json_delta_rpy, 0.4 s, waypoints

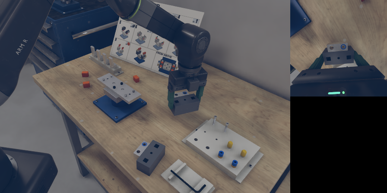R 442 -468 883, 0 0 -100, 46 -89 0, 90. Base. Camera -166 -437 1386, 77 13 -63, 16 -99 -1

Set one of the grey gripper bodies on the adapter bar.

{"arm": {"position": {"x": 29.7, "y": 100.1, "z": 57.6}, "rotation": {"roll": -0.3, "pitch": -0.4, "yaw": 8.6}, "grip": 0.73}}
